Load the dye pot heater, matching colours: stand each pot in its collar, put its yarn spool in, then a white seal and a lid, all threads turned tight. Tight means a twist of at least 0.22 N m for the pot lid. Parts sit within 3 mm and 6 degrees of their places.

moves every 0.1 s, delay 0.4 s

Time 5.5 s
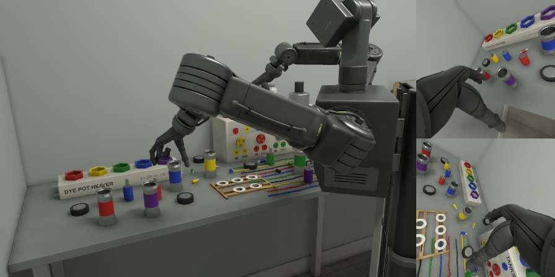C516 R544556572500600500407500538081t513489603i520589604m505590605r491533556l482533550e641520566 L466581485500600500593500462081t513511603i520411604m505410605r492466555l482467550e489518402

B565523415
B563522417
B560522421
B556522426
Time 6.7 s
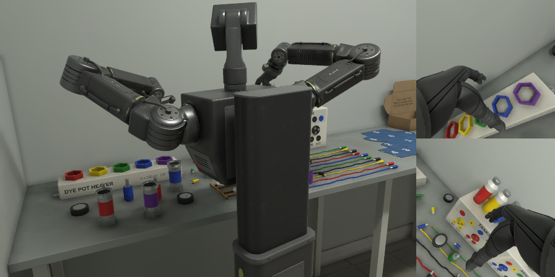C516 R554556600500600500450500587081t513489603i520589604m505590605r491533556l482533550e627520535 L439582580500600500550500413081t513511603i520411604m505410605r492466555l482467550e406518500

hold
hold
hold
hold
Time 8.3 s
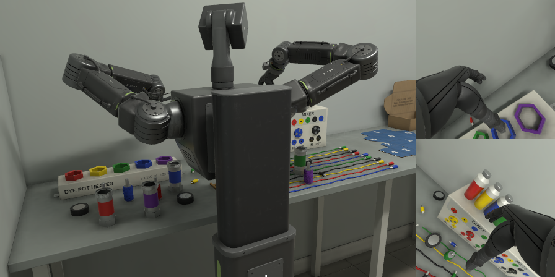C516 R557555603500600500458500591081t513489603i520589604m505590605r491533556l482533550e623519532 L440580593500600500542500409081t513511603i520411604m505410605r492466555l482467550e401517516

R499472499e500474502 L499472499e500474500
R499473499e500473501 L499473499e500474501
R500473499e500473501 L500472499e500473501
R500472498e500473501 L500472498e500473501
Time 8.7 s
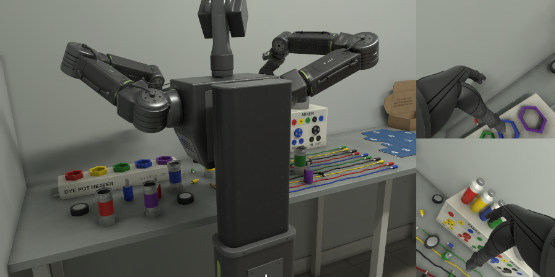C516 R557545603500600500458500591081t513489603i520589604m505590605r491533556l482533550e623510532 L440570593500600500542500409081t513511603i520411604m505410605r492466555l482467550e401508516

R500472498e500473501 L500472498e500473501
R500473498e500472501 L500473498e500473501
R499472498e500472501 L499473499e500473501
R499471498e500472501 L499471499e500472501
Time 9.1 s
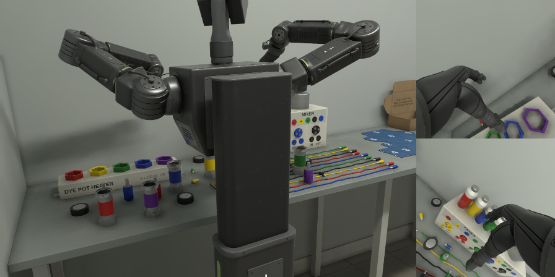C516 R557537603500600500458500591081t513489603i520589604m505590605r491533556l482533550e623501532 L440562593500600500542500409081t513511603i520411604m505410605r492466555l482467550e401499516

R499471498e500471501 L499471499e500472500
R500471498e500471501 L500471498e500472500
R500473498e500471500 L500474498e500473501
R500478498e500473501 L500479498e500475502
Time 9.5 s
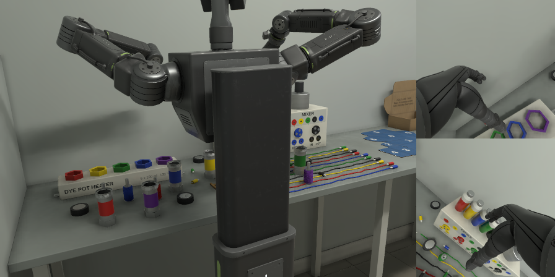C516 R557528603500600500458500591081t513489603i520589604m505590605r491533556l482533550e623492532 L440553593500600500542500409081t513511603i520411604m505410605r492466555l482467550e401489516

R499485498e500481501 L499485499e500483502
hold
hold
L500499498
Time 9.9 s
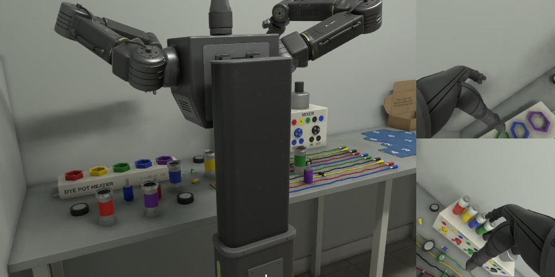C516 R557517603500600500458500591081t513489603i520589604m505590605r491533556l482533550e623482532 L440542593500600500542500409081t513511603i520411604m505410605r492466555l482467550e401480516

L500499498
hold
hold
L497502494500503500500t500499500m500501500
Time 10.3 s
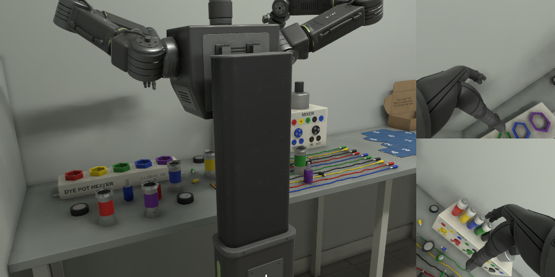C516 R557513603500600500458500591081t513489603i520589604m505590605r491533556l482533550e623477532 L440539593500600500542500409081t513511603i520411604m505410605r492466555l482467550e400475517

R500499499 L494505489500506500500
L490510480500511500500
L486514472500515500500
L483519466500518500500
L481521462500520500500
L481523461500521500500
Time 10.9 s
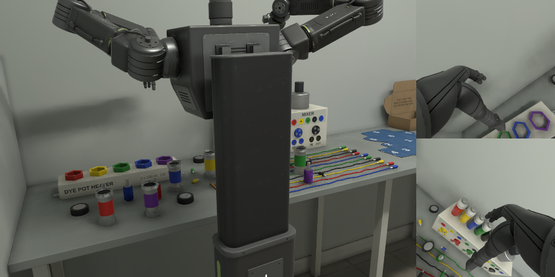C516 R557513603500600500458500591081t513489603i520589604m505590605r491533556l482533550e623477532 L440540592500600500539500408081t513510603i520411604m505411605r492466555l482467550e399476515

L481524461500522499500
L481526461500522499500
L482526461500522500500e481533449
L482527461500522500500e486538450
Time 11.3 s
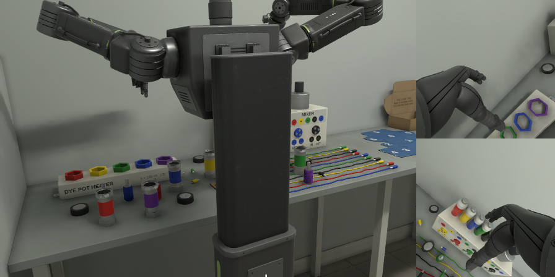C516 R557513603500600500458500591081t513489603i520589604m505590605r491533556l482533550e623477532 L435545582500600500521500402081t513510603i520411604m505411605r492466555l482467550e391481504

L481528461499522500500e490536450
L481528463499521500500
L483526466500519500500
L487521472500516500500e501520468
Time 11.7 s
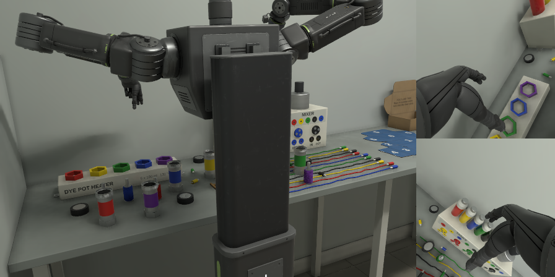C516 R557513603500600500458500591081t513489603i520589604m505590605r491533556l482533550e623477532 L430553571500600501498501400081t513510603i520411604m505411605r492466555l482467550e384491487

L491515480500512501500
L495509488
hold
L500501498500501500500
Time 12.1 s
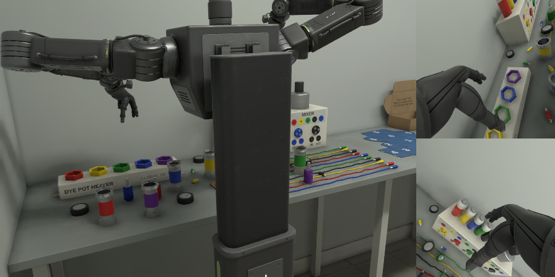C516 R557513603500600500458500591081t513489603i520589604m505590605r491533556l482533550e623477532 L423563557501600500471500404081t513510603i520411604m505411605r492466555l482467550e381502471

hold
hold
hold
hold
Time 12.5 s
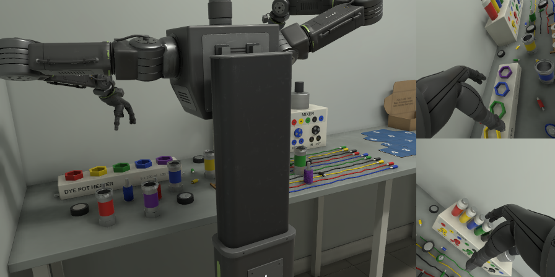C516 R557513603500600500458500591081t513489603i520589604m505590605r491533556l482533550e623477532 L421568552500600500461500408081t513510603i520411604m505411605r492466555l482467550e382505464

L502498499499499498500
L506497499498496494500
L513495499497491487500
L520492499494486478500
L528486499491480469500
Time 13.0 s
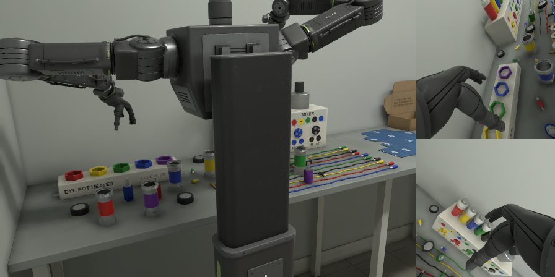C516 R557513603500600500458500591081t513489603i520589604m505590605r491533556l482533550e623477532 L421568551500600500461500408081t513510603i520411604m505411605r492466555l482467550e382505464

L533480501488474460500e501498501
L536472504484468451500e501497501
L535465509479462444500e500497500
L530457515473458437500e500499501
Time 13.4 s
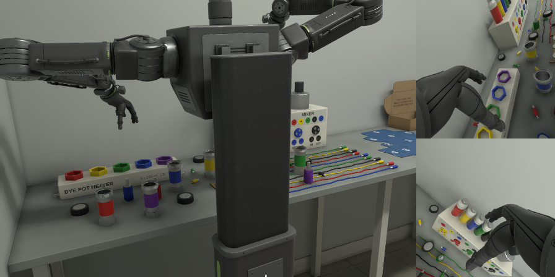C516 R557513603500600500458500591081t513489603i520589604m505590605r491533556l482533550e623477532 L425566552513599498469502405081t513510603i520411604m505411605r492466555l482467550e382505465

L522452521468454431500e500499500
L510449527463451425500e500499500
L496452532459448420500e500499499
L480459535455447416500e500498499
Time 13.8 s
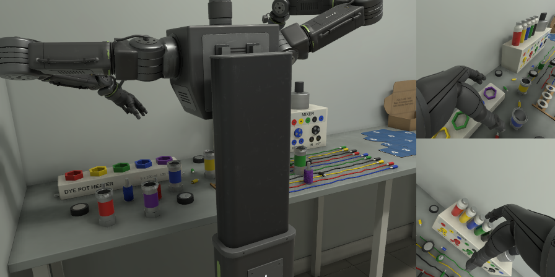C516 R557513603500600500458500591081t513489603i520589604m505590605r491533556l482533550e623477532 L436559553555583496497497400081t513510603i520411604m505411605r492466555l482467550e382505465

L467471535451447412500
L456486532449447410500
L450503525448446409500
L449520515449446410500
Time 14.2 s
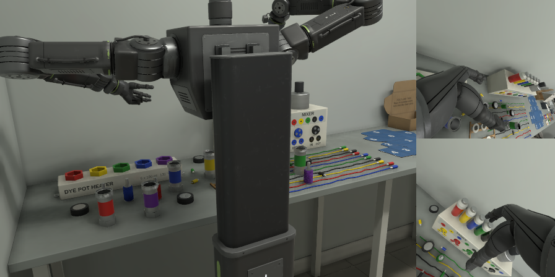C516 R557513603500600500458500591081t513489603i520589604m505590605r491533556l482533550e623477532 L444539563596509527527442423081t513510603i520411604m505411605r492466555l482467550e382504465

L454534504450446412500
L463544492451446414500
L475549482452447419500
L487549473454448425500e500496502
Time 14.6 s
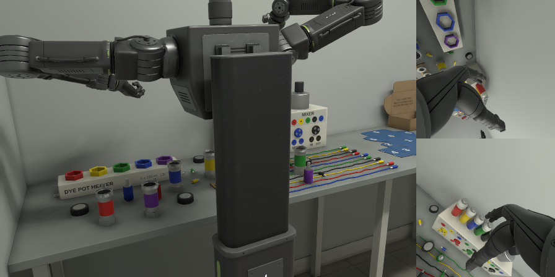C516 R557513603500600500458500591081t513489603i520589604m505590605r491533556l482533550e623477532 L429530576537464585472408473081t513510603i520411604m505411605r492466555l482467550e382504465

L498545467457450432500e500494502
L507538464459453439500
L513531464463457447500
L517524466466462455500
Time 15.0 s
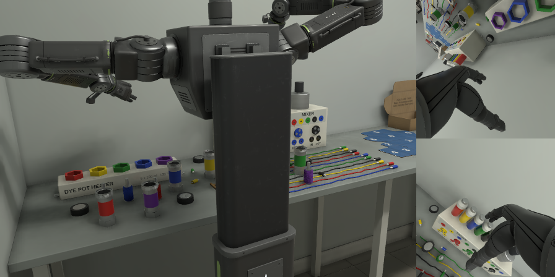C516 R557513603500600500458500591081t513489603i520589604m505590605r491533556l482533550e623477532 L412545576462520590413460473081t513510603i520411604m505411605r492466555l482467550e382504465

L518517470470467463500
L516511475475474471500
L513507482481480479500
L509504487487487486500
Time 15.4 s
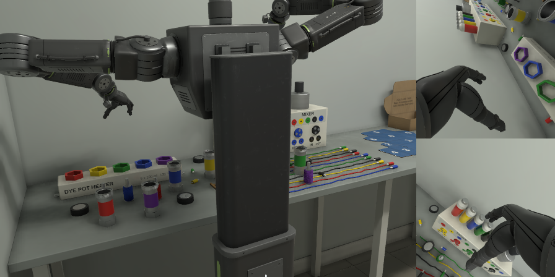C516 R557513603500600500458500591081t513489603i520589604m505590605r491533556l482533550e623477532 L413562563465584542426503432081t513510603i520411604m505411605r492466555l482467550e382503465

Le500497501
hold
hold
L501499499500500500500
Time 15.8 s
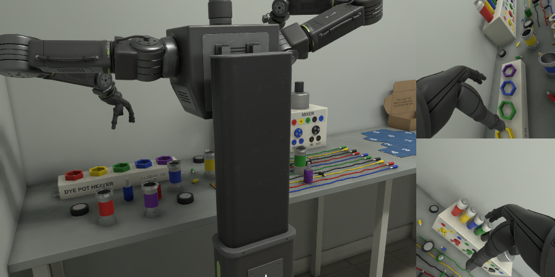C516 R557513603500600500458500591081t513489603i520589604m505590605r491533556l482533550e623477532 L419567553493600506455502411081t513510603i520411604m505411605r492466555l482467550e382503465

hold
hold
hold
hold
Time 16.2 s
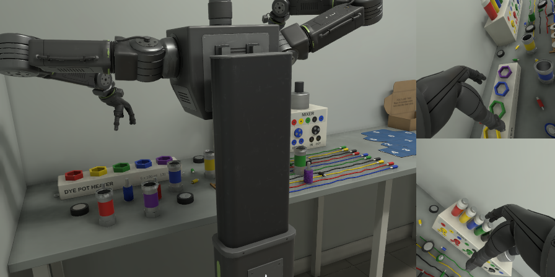C516 R557513603500600500458500591081t513489603i520589604m505590605r491533556l482533550e623478532 L421568552500600500461500408081t513510603i520411604m505411605r492466555l482467550e382503465

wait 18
R501501498i500499500 L501500499t500499501i500502501
R504507498500498500500t500506501i500492501m500494500 L508502501500503500500t500491501i500508501m500506500
R508515498500495500500t500511501m500488500 L517505504500507500500i500507501m500512500e498499517
R516529497500490500500t500508501i500493501m500488500 L531509509500512500500i500505500e497502530
R522541496500487500500t500506500i500495500m500495500 L543513514500517500500t500495500i500504500m500505500e498505544
R527551494500483500500t500504500i500497500m500499500 L553516517500520500500i500504500m500502500e501507556
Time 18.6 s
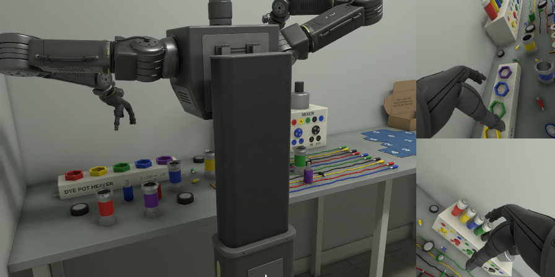C516 R557513603500600500458500591081t513490603i520588604m505590605r491533556l482533550e623478532 L421568552500600500461500408081t513509603i520412605m505411605r492466555l482467550e382503466

R529555492500481500500t500519500i500491500m500492499r500500498l501500498 L558518518500523499500t500495500i500502500m500502500e506506564
R530558490500480500500t500503500i500499500m500498500r500500499l501500500 L560520518501523499500t500488501i500504501m500506500r500500498l500499498e513504570
R529559488500479500500t500498500 L561521518501524499500t499500500i500501500m500501500r500499500l501500500
R527559485500479499500l500500501 L561523519501524500500t500503500m500499500r500500501
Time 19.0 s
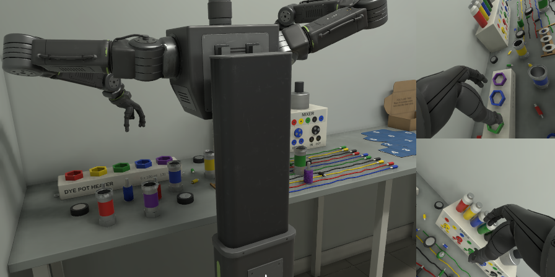C516 R562524602500600500448500585066t513500604i520578606m505578605r491533556l482533550e625481529 L431571556499600500448499415066t513500604i520420605m505422605r492466555l482467550e381503474

R525559483500478499500 L561524519501524500500m500497500r500500501l500500501
R523560480500478499500m500501500 L560526519500524500500
R522560478500478500500 L559526518500523499500
R519560476500479500500 L559527518501524499500e545519557
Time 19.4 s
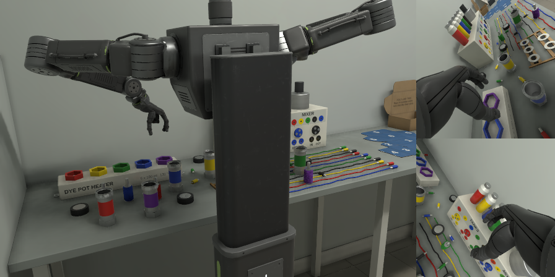C516 R572543600500600500429500571058t513505605i520576606m505576605r491533555l482533550e627486522 L451578563500600499427500432056t513493605i520424606m505426605r492466555l482467550e384504497

R517559474500479499500 L558528518501523499500
R514559473500480499500 L556528518501523500500
R512559472500480499500 L552527517501521500500
R509556473500482500500 L542522513501517500500
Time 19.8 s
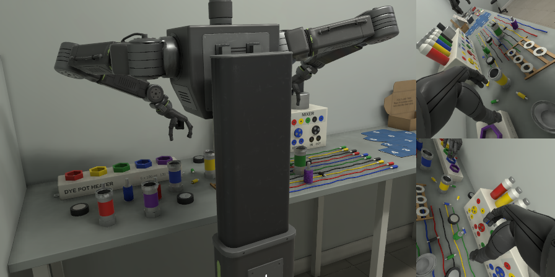C516 R580564594499600500414499551062t513502605i520577605m505577605r491533555l482533550e629492521 L471587570500600499411499455062t513498605i520423605m505423605r492466555l482467550e394509520

R508552474500483499500 L530516509501512499500
R506542478500487499500 L516509505501507499500
R504530483500490499500
R501517490
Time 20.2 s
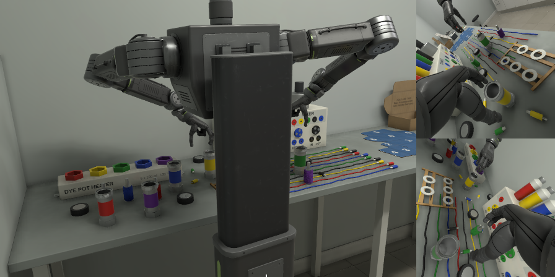C516 R585585586499600500404499530062t513502605i520577605m505577605r491533555l482533550e630500523 L490596577500600499402500480062t513498605i520423605m505423605r492466555l482467550e410518536

hold
hold
L500499499
hold
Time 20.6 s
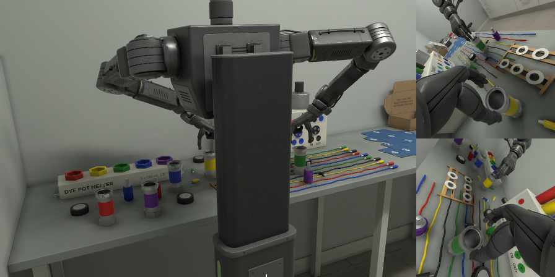C516 R587599579500600500401500515062t513502605i520577605m505577605r491533555l482533550e630505527 L496600579501600500401501488062t513498605i520423605m505423605r492466555l482467550e417525540

hold
R499503498 L500503497500500501500
R499507497 L499508496
R499511497 L499513496
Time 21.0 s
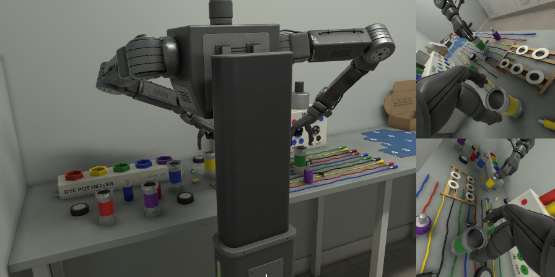C516 R587600579500600500401500514062t513502605i520577605m505577605r491533555l482533550e630506528 L496600579501600500401501488062t513498605i520423605m505423605r492466555l482467550e417525540

R500513498 L499515498
R499513499 L500514499e505506501
R499511498 L500512498501500500500e505505502
R499507499
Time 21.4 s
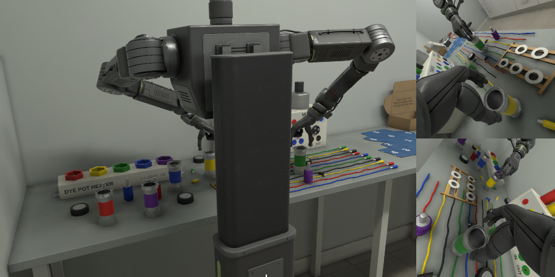C516 R587601578500600500401500514062t513502605i520577605m505577605r491533555l482533550e630506528 L496601579500600500401500488062t513498605i520423605m505423605r492466555l482467550e418525540

L499503498
hold
hold
hold
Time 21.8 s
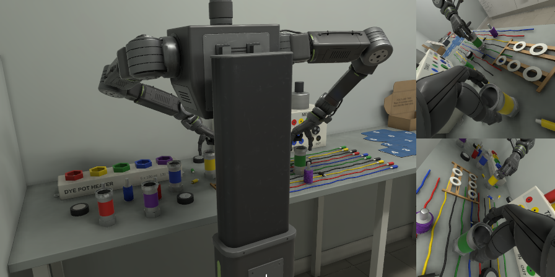C516 R587605578500600500401500514062t513502605i520577605m505577605r491533555l482533550e630508531 L496606579500600500401500488062t513498605i520423605m505423605r492466555l482467550e419528540

Rt500502500i500498500m500497500 Lt500498500i500502500m500503500
Rt500507500i500492500m500492500 Lt500492500i500508500m500508500
Rt500511500i500489500m500488500 Lt500488500i500511500m500512500
Rt500511500i500489500m500488500 Lt500489500i500511500m500512500
Rt500501500m500495500 Lt500498500i500504500m500501500
Rt500503500i500499500m500499500 Lt500494500i500501500m500502499r500500499l501500499
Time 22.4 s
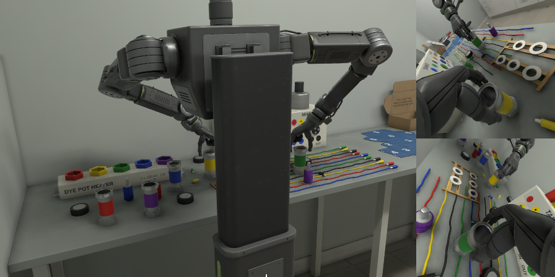C516 R587606578500600500401500514061t513502605i520576605m505576605r491533555l482533550e630508531 L496606578500600500401500488062t513498605i520423605m505424605r492466555l482467550e419528540

Rt500511499i499496499m500496498r500501498l500500498 Lt501485498i499504499m500505498r500500497l501500498
Rt501520497i499493499m500492498r500500497l501500498 Lt502480497i499507499m500509498
R500498498t501520497i499491499m500491498 L500498499l500500498
R499492499t501521497i499489499m500489498r500500498l501501498 L499491499t502480497i499511499m500512498r500500498l500500498
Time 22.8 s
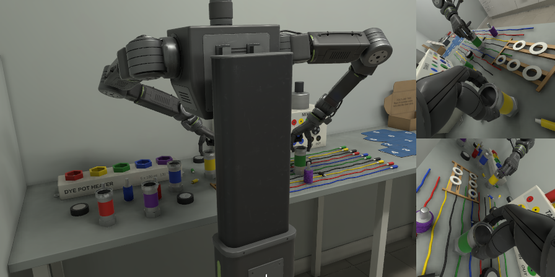C516 R587606578500600500401500514047t513508605i520567606m505567606r491533555l482533550e630508531 L496606578500600500401500488047t513491605i520432606m505432606r492466555l482467550e419528540

R498484499m500488497r500500498l501500498 L497482499r500500498
R494475499r500500498 L490473498r500500498l501500498
R488469498r500500498l500500498 L482467495t501479496r500500498
R476463499501501500500 L468460494
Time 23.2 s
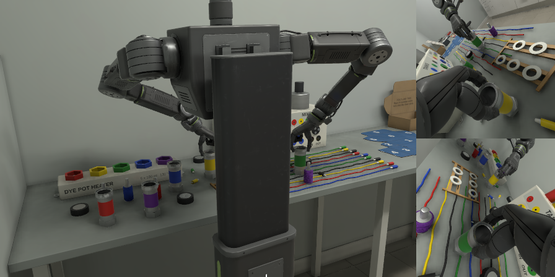C516 R587606578500600500401500514045t513510605i520567605m505567605r492533553l482533548e630508531 L496606578500600500401500488045t513489605i520432605m505432605r492466553l482467548e419528540

R465460501t501521496m500489497r500500498l500500498 L455458492500499500500r500500498l500500498e464474478
R456458502 L445460492e459476470
R452458502500501500500 L439465491e459481464
R451459502500502500500e498492510 L436470491499499500500e461486461
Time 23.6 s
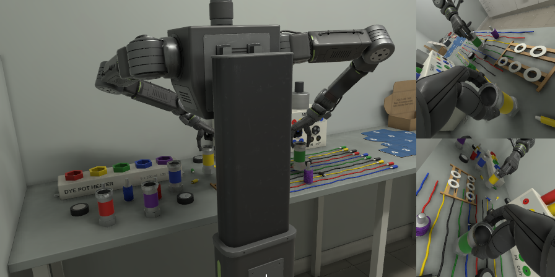C516 R586600578500600500401500514045t513509605i520567606m505567605r492533551l483533546e630506528 L494600578500600500401500488045t513490605i520432605m505433606r492466551l483467546e415524539

R450460502r500501499l500501499 L434475491t500479496m500511497r500499499l500499499e464488458
R452463502500502501500 L432481490e468493457
R455466501500502501500 L431487490e472497457
R463473501 L429492490500499500500e476499458
